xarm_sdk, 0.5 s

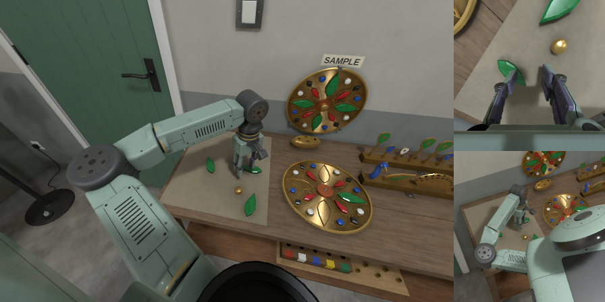R 625 138 833, 0 -1 -100, -81 59 -1, 47. Base. Camera 231 34 1307, 65 29 -70, 41 -91 0
arm.set_servo_cartesian([625.3, 137.9, 832.6, -179.6, -0.2, -126.1])
arm.set_gripper_position(336)
base.move(0.0, 0.0, 0.0)

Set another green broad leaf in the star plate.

arm.set_servo_cartesian([611.1, 241.8, 831.0, -180.1, 0.0, -137.1])
base.move(-0.2, -0.3, 0.0)
